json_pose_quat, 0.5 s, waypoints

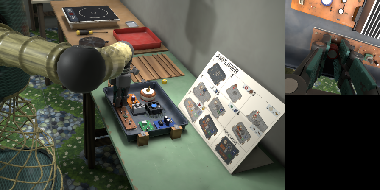R 560 -205 50, 0 0 -100, 16 -99 0, 17. Base. Camera 365 -1292 822, 22 80 -55, 98 -21 8
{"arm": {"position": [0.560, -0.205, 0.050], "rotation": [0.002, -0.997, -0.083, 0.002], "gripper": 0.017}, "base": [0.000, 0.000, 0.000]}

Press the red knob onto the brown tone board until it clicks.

{"arm": {"position": [0.561, -0.204, 0.050], "rotation": [0.004, -0.997, -0.083, 0.002], "gripper": 0.033}}
